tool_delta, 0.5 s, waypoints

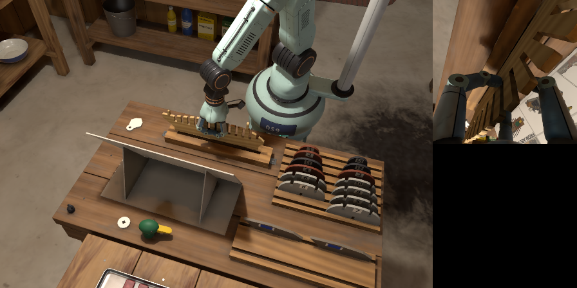R 9 943 822, 0 100 -3, -29 -3 -96, 4, tips 0 -13 133, 5 6 131, -6 6 131. Base. Camera 1882, 1 77 63, 100 -2 0

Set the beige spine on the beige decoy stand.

R496500504499499500496t500516488i485488484m515489485 B500500500
